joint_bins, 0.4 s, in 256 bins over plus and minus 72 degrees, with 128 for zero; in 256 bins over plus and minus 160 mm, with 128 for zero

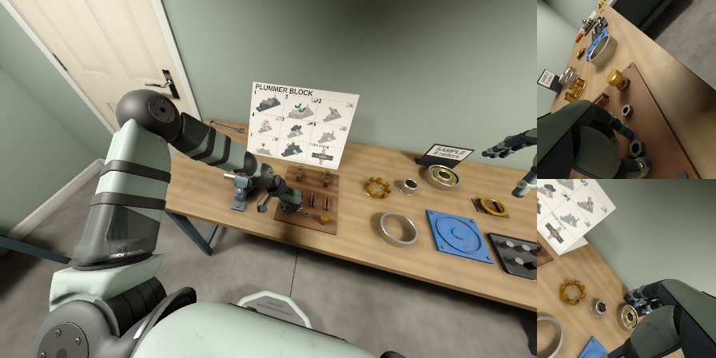R joints 169 58 47 103 80 -19 -52, 448 -357 343, 0 0 -100, 100 0 0, 81, tips 13 -10 103, 18 89 104, 3 90 105, -11 90 102. L joints 119 15 30 107 -3 -8 -76, 448 18 22, -1 -1 -100, -21 98 -1, 16, tips 13 -19 104, 13 -59 105, 5 -37 62, -8 -34 55. Torso joints 721. Base. Head 14 52. Camera 126 17 598, 60 15 -79, 25 -97 0

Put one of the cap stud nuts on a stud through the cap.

128 128 128 128 128 128 128 255 128 128 128 128 128 128 128 128 128 128 128 128 128 128 128 128 128 128 128 0 128 127 128 128 131 128 128 128 128 128 128 128 128 128 128 128 128 128
